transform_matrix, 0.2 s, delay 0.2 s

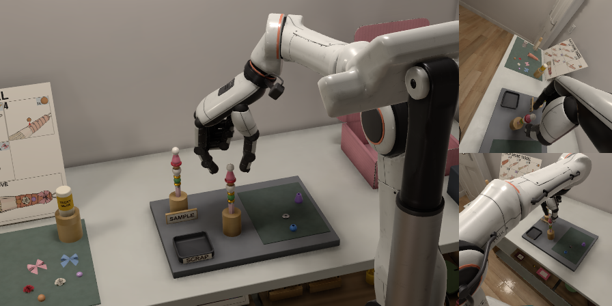R 578 -25 188, -6 -7 -100, 65 76 -9, 24, tips 21 35 177, 22 98 178, 9 62 105, -14 57 94, -31 56 85. Camera -509 717 1016, 70 -48 -52, -58 -82 -3
matrix: -0.761 0.645 -0.062 0.578 0.648 0.758 -0.066 -0.025 0.004 -0.091 -0.996 0.188; gripper: 0.024; thumb: 0.021 0.035 0.177; index: 0.022 0.098 0.178; middle: 0.009 0.062 0.105; ring: -0.014 0.057 0.094; little: -0.031 0.056 0.085

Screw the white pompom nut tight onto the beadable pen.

matrix: -0.760 0.647 -0.063 0.579 0.650 0.757 -0.066 -0.026 0.005 -0.091 -0.996 0.188; gripper: 0.012; thumb: 0.021 0.043 0.177; index: 0.022 0.091 0.178; ring: -0.015 0.057 0.094; little: -0.030 0.056 0.085
